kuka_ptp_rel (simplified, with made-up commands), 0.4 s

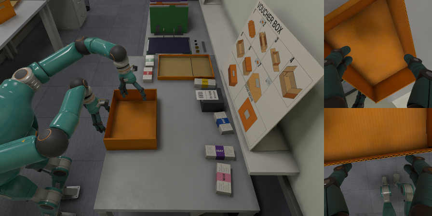R joints 137 28 -80 95 -93 87 12, 479 111 60, 30 2 -95, -7 -100 -4, 109, tips 0 -63 145, 12 62 147, -12 62 146. L joints 126 70 -71 87 -83 91 17, 618 207 132, 21 -9 -97, 84 -49 22, 108, tips 0 63 145, 12 -63 147, -12 -62 147. Torso joints 304. Base. Camera 772 -595 871, -1 70 -72, 100 1 -1

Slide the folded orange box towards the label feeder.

R: PTP_REL {A1 0.34, A2 -0.49, A3 -0.68, A4 -0.92, A5 -1.72, A6 -0.29, A7 -0.35}
R: GRIP(108.9)
L: PTP_REL {A1 0.03, A2 13.70, A3 0.68, A4 18.39, A5 3.82, A6 0.57, A7 -8.44}
L: GRIP(108.5)
SET_torso({t1 -1.1})
